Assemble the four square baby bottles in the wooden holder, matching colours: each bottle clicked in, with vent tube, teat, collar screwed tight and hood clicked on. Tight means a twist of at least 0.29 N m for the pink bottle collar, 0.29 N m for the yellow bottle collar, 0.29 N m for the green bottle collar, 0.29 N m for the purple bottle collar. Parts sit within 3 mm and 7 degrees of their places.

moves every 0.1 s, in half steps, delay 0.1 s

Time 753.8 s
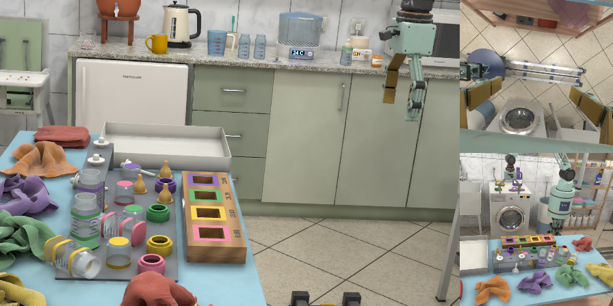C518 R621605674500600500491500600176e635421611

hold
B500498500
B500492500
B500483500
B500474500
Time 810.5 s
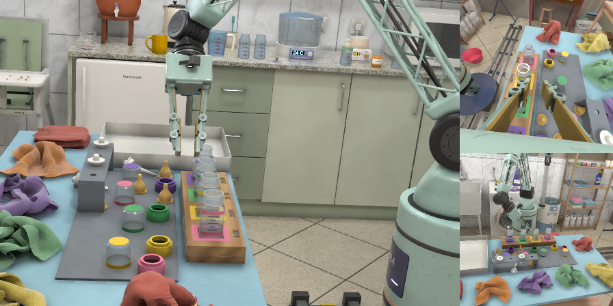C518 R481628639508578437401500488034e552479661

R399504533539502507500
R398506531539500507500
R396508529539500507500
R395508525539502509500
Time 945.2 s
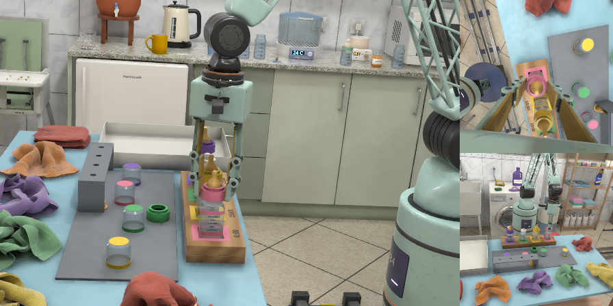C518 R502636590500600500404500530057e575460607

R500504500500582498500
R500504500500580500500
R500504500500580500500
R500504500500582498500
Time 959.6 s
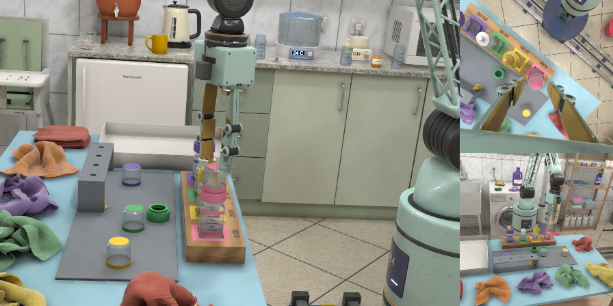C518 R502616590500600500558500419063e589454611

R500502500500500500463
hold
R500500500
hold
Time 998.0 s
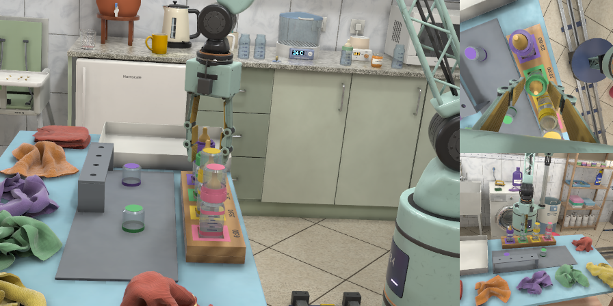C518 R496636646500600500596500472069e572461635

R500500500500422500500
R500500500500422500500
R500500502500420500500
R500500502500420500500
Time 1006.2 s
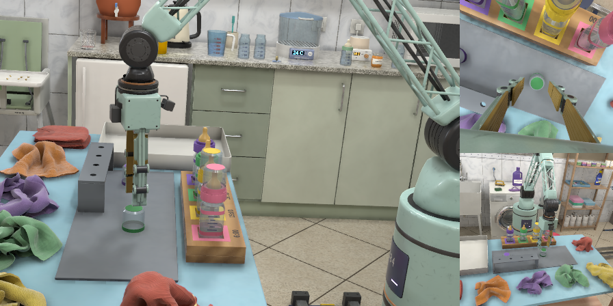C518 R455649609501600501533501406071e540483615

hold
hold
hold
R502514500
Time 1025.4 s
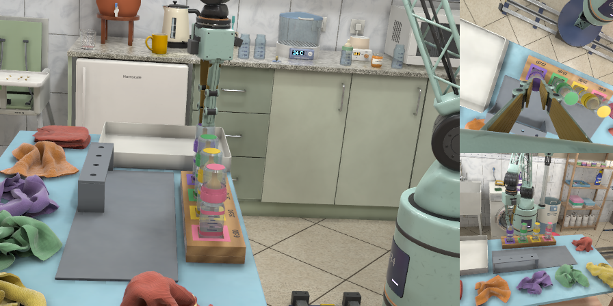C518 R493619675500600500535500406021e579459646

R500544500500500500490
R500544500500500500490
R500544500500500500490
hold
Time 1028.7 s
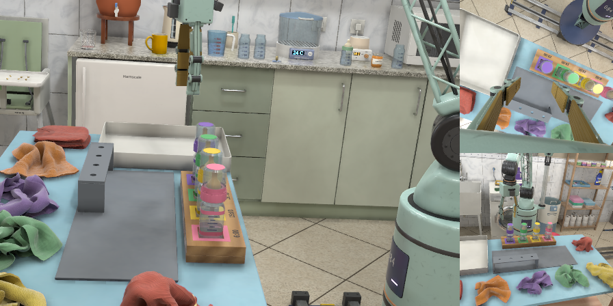C518 R479597679500600500535500406090e579459646

done
